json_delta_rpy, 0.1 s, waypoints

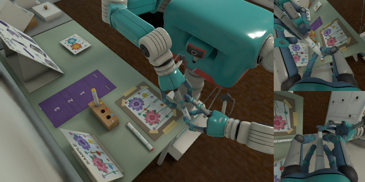R 427 131 248, -10 56 -82, 59 69 41, 30, tips 0 -22 123, 20 0 124, 0 22 123, -21 0 123. L 420 175 196, 14 -88 -46, -99 -17 2, 9, tips 0 11 123, 98 0 106, 0 -12 124, -70 0 125. Base. Camera 766 254 740, -43 -41 -80, -72 70 3

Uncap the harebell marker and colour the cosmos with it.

{"right": {"position": {"x": -2.0, "y": 4.8, "z": -5.3}, "rotation": {"roll": 0.2, "pitch": -0.5, "yaw": -0.3}, "grip": 0.14, "thumb": {"thumb_x": 0.0, "thumb_y": 6.4, "thumb_z": 0.0}, "index": {"index_x": -9.3, "index_y": 0.0, "index_z": -0.2}, "middle": {"middle_x": 0.0, "middle_y": -7.7, "middle_z": 0.0}, "ring": {"ring_x": 7.7, "ring_y": 0.0, "ring_z": 0.0}}, "left": {"position": {"x": 0.4, "y": -0.2, "z": 0.2}, "rotation": {"roll": 0.1, "pitch": 0.1, "yaw": 0.0}, "grip": 0.00, "thumb": {"thumb_x": 0.0, "thumb_y": -22.9, "thumb_z": -16.2}, "index": {"index_x": 0.3, "index_y": 0.0, "index_z": -0.3}, "middle": {"middle_x": 0.0, "middle_y": 34.0, "middle_z": -27.5}, "ring": {"ring_x": 0.4, "ring_y": 0.0, "ring_z": 0.1}}, "base": {"forward": 0.8, "left": 0.0, "turn_left": 0.0}}
